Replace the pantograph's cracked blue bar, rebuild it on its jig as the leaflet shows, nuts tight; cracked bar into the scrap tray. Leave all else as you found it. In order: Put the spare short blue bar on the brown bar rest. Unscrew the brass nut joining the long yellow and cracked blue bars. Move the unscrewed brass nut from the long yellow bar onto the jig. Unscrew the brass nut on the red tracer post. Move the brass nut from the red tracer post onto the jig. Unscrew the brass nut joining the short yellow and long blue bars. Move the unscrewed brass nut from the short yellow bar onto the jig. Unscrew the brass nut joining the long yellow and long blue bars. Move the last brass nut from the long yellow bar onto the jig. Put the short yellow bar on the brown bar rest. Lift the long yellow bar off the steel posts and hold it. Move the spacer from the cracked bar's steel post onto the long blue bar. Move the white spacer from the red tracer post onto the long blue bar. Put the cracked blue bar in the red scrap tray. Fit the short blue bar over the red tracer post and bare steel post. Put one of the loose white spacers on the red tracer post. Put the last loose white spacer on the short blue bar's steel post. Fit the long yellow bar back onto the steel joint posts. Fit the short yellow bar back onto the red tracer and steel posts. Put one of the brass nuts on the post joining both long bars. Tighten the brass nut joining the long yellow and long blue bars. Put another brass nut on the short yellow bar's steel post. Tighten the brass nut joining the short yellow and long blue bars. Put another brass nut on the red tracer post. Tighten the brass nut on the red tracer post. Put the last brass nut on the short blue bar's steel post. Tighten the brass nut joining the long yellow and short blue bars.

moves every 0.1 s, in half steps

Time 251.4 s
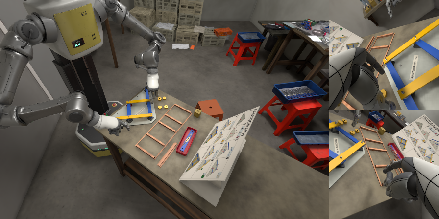C549 R444678366500600500599500516000t527586601i531618631m506544570r489541563e332635357 L488683437500600500486500599042t512490634i516410635m507453580r489457571e489648549

L609498501500496500500t502489500i500511500
L601506500t502490500i500511500
R499498504 L588514502t502491500i500505500
R501498515 L552524503t501493500i500505500
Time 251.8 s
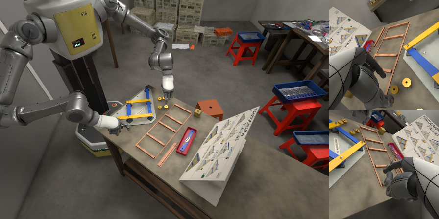C549 R444678367500600500599500516000t527586601i531618631m506544570r489541563e332635357 L508686437500600500484500599025t514478634i516421635m507453580r489457571e494641549

R504500531 L518530502t499501500i500504500r500500499
R509502554 L499522502500498500500i500501500r500499500
R514504572 Lt500500501i500501500
R517506588 Lt500497500i500502500
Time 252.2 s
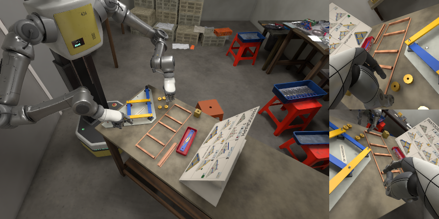C549 R446679379500600500599500516000t527586601i531618631m506544570r489541563e335640359 L509689437499600500484500599024t514479635i517423636m507453580r489456571e493643549

R519506595 Lt501492499i501508499m500500498r500500498
R517504592 Lt501498500i499500500m500499500r500501500
R514504583 Li499498500m500500501
R511504563 Lr500500501
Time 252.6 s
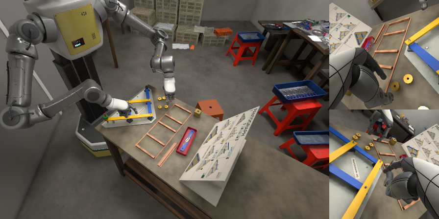C549 R450680397500600500599500516000t527586601i531618631m506544570r489541563e343649365 L509689437499600500484500599020t514475634i516424635m507453580r489457571e493643549

R507502541
R502500520
hold
hold
hold
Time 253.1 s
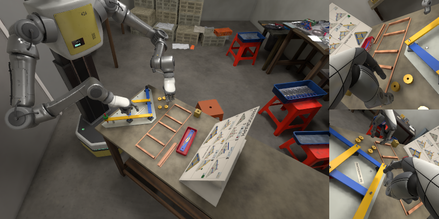C549 R451681401500600500599500516000t527586601i531618631m506544570r489541563e346652367 L509689437500600500484500599021t514476635i516424635m507453581r489456571e493643549

R499498502 L497510497
L496526492
L495540490499500497500
L495544490
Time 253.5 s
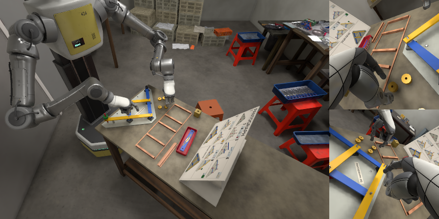C549 R451681401500600500599500516000t527586601i531618631m506544570r489541563e346652367 L509695435500600500484500599021t514476635i516424635m507453581r489456571e492645547

L494538494
L496526499
L499512502
hold
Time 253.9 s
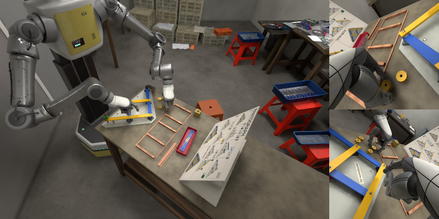C549 R451681401500600500599500516000t527586601i531618631m506544570r489541563e346652367 L508701434501600500484500599021t514476635i516424635m507453581r489456571e489648546

hold
hold
Lt501495500i500504500
Lt501493500i500505500
Lt501493500i500505500
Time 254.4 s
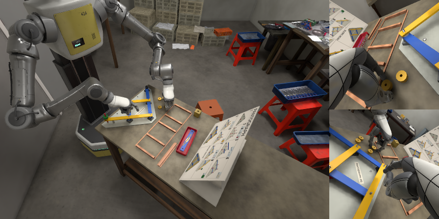C549 R451681401500600500599500516000t527586601i531618631m506544570r489541563e346652367 L508701434501600500484500599014t515471635i516427636m507453580r489456571e489648546

Lt501494500i500505500
Lt501495500i500505500
Lt501495500i501506500
Lt500497499i500503499
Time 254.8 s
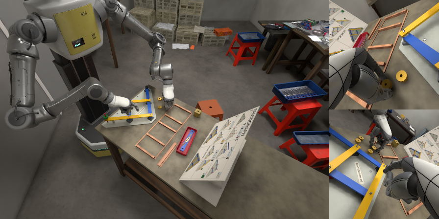C549 R451681401500600500599500516000t527586601i531618631m506544570r489541563e346652367 L508701434501600500484500599009t516467635i517431636m507453580r489456571e489648546

Lt501493498i501507498m500500498r500500498
Lt501488496i501511496m500500496r500500497
Lt501488496r500500497
Lt501487497i502512497m500500496r500500497
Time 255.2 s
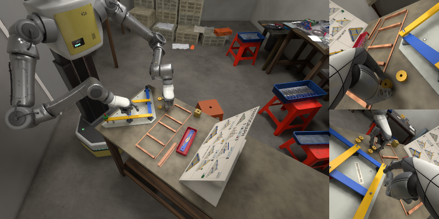C549 R451681401500600500599500516000t527586601i531618631m506544570r489541563e346652367 L508701434501600500484500599007t516466634i516431635m507453577r489456568e489648546

Lt501488497m500500497r500500497
Lt501488497m500500497r500500497
Lt501488496m500500497r500500497
Lt501488496m500500497r500499497
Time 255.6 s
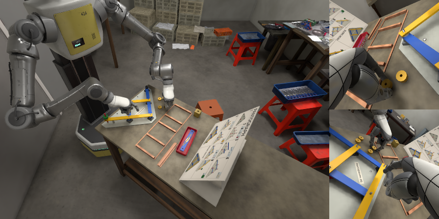C549 R451681401500600500599500516000t527586601i531618631m506544570r489541563e346652367 L508701434501600500484500599007t516466634i517431636m507453573r489456564e489648546

R497506501 L498490499t501488496m500500497r500499497
R497516501 L498478499t501488497m500500497r500499497
R497528501 L499458502t501488497m500500497r500499498
R499542502 L499434502t501488497m500499498
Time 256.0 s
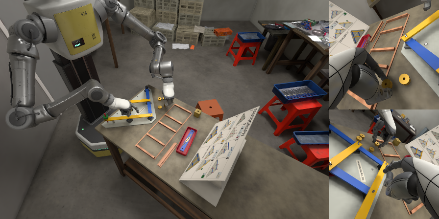C549 R451684401500600500599500516000t527586601i531618631m506544570r489541563e345653368 L508697434500600500483500599007t516466634i517431636m507453570r489455561e491647546

R499546502 L487426489t501488497m500499498r500498499
R497538501 L467436468t501488497m500499499
R498528499 L449458445t501488497e508494444
R498522499 L438480433t501488496e500506430
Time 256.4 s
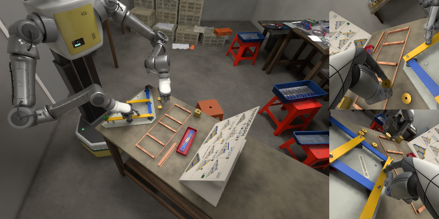C549 R451692401501600500599499517000t527586601i532620630m506544570r489541563e343656371 L501683426501600500484500599008t516466634i517431636m507452568r489453560e494643540

R498522499i499498501 L437492430t501488496e490516425
Ri499498501 L442496434499500502500t501488496
Ri499498502 L453498446t501489497
L466498463
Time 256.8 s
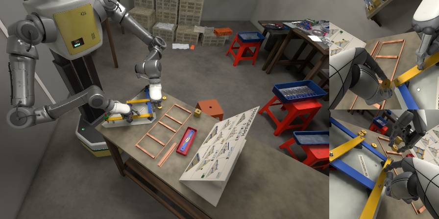C549 R451693401504600501599496517000t527586601i532622629m506544570r489541563e341657372 L490683414500600500483500599008t516466634i517431636m507452568r489453560e491646526

R499514502i498497502 L481498481
Ri498495502 L494498494
R499514502
Ri498494503
Ri498493503
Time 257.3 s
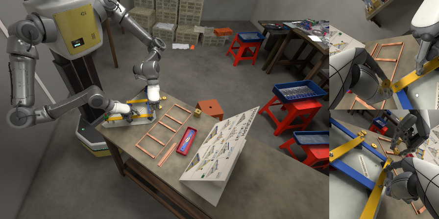C549 R451693401505600501598495517000t527586601i532621630m506544570r489541563e341657372 L487683411500600500483500599008t516466634i517431636m507452568r489453560e490647523

L499500502
Ri498493503 L496504501
L491512497
L489518496
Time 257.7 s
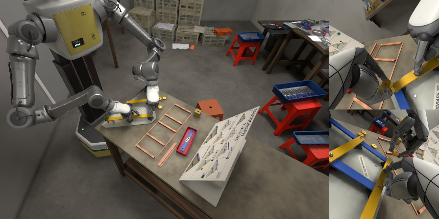C549 R451693401505600501598495517000t527586601i531621631m506544570r489541563e341657372 L486685411500600500484500599008t516466634i517431636m507452568r489453560e489648523

Ri498494502 L491520497
L496514501
L499506502
Ri498492503
